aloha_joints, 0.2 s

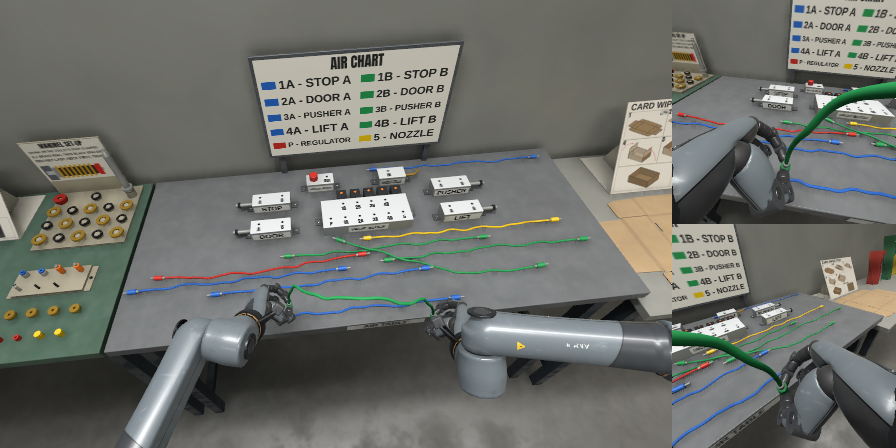R joints 113 51 -87 119 -112 76 -29, 480 58 104, 32 53 -79, 78 -62 -10, 0, tips 14 35 107, 25 57 110, 6 45 63, -14 43 56. L joints 100 137 -104 123 -80 41 -123, 463 380 106, 31 -52 -79, -78 -62 11, 1, tips 17 -34 108, 25 -57 109, 6 -46 63, -14 -43 55. Torso joints 516. Base. Camera 113 197 854, 63 12 -77, 15 -99 -3
[1.752, 2.393, -1.823, 2.150, -1.397, 0.720, -2.152, 0.01, 0.017, -0.034, 0.108, 0.025, -0.057, 0.109, 0.006, -0.046, 0.063, -0.014, -0.043, 0.055, 1.977, 0.894, -1.517, 2.081, -1.957, 1.324, -0.499, 0.00, 0.014, 0.035, 0.107, 0.025, 0.057, 0.110, 0.006, 0.045, 0.063, -0.014, 0.043, 0.056, 0.516, 0.000, 0.000, 0.000]

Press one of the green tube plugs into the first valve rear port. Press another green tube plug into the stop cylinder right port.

[1.780, 2.453, -1.849, 2.195, -1.382, 0.724, -2.100, 0.00, 0.020, -0.044, 0.103, 0.024, -0.046, 0.102, 0.006, -0.046, 0.062, -0.014, -0.043, 0.056, 2.007, 0.788, -1.476, 2.091, -1.929, 1.438, -0.261, 0.00, 0.021, 0.057, 0.094, 0.023, 0.034, 0.092, 0.006, 0.045, 0.064, -0.013, 0.043, 0.057, 0.516, 0.000, 0.000, 0.000]
